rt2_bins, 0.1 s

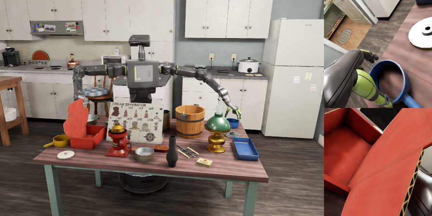R 385 -560 78, -1 0 -100, 92 -38 -1, 23, tips 15 27 124, 24 64 125, 6 66 125, -10 41 57, -22 41 52. L 467 683 80, 0 1 -100, -77 -63 -1, 96, tips 15 12 123, 24 -106 124, 6 -106 125, -10 -40 66, -21 -39 60. Base. Camera 2152 -345 748, -93 23 -30, 24 97 1

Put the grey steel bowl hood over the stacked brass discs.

0 129 124 143 128 128 128 233 128 129 128 128 127 128 128 127 128 128 128 128 128 129 127 128 128 128 128 128 128 0 128 128 128 128 128 128 128 128 128 128 128 128 128 128 128 128 128 128
